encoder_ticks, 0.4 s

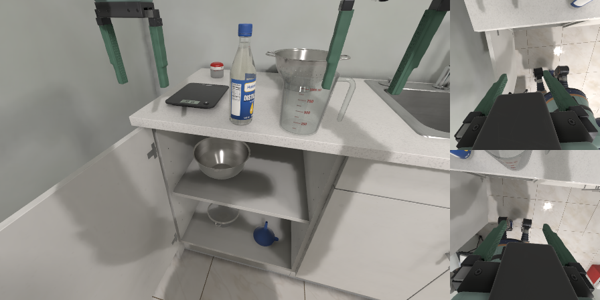R joints 141 2 -123 39 -36 113 -147, 465 -94 1085, 0 0 -100, 0 -100 0, 80. L joints 149 24 -138 56 140 -108 17, 464 278 1064, 0 0 -100, 0 -100 0, 80. Torso joints 136. Camera 125 23 1174, 79 21 -58, 26 -97 0
3651,2069,648,2494,1636,3336,380,80,3739,2324,473,2682,3644,819,2236,80,136

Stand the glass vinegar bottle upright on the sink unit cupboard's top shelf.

3648,2054,644,2454,1636,3358,366,80,3737,2313,475,2654,3646,802,2227,80,113
